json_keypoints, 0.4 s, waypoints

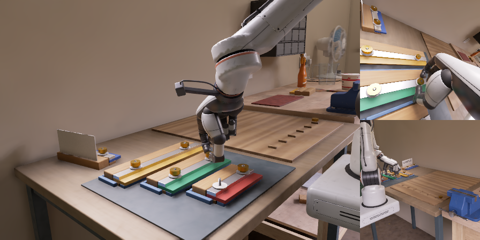R 409 273 32, -1 -1 -100, 79 -62 0, 15, tips 23 41 155, 25 93 156, 9 63 95, -14 61 84, -31 58 76. Camera -38 858 317, 67 -71 -24, -73 -68 -4
{"arm": {"points": [409.6, 273.8, 151.7, 394.9, 284.0, 31.7, 422.8, 262.1, 31.7], "thumb": [22.9, 40.9, 154.6], "index": [24.5, 92.6, 156.1], "middle": [9.3, 62.8, 95.4], "ring": [-14.3, 60.6, 84.0], "little": [-31.2, 57.6, 75.6]}}

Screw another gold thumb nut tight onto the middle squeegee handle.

{"arm": {"points": [412.1, 273.3, 152.4, 393.9, 278.3, 32.5, 428.2, 268.0, 32.2], "thumb": [23.9, 40.9, 154.9], "index": [24.3, 93.0, 156.0], "middle": [9.3, 61.7, 104.5], "ring": [-14.1, 57.5, 93.0], "little": [-29.8, 55.6, 84.1]}}
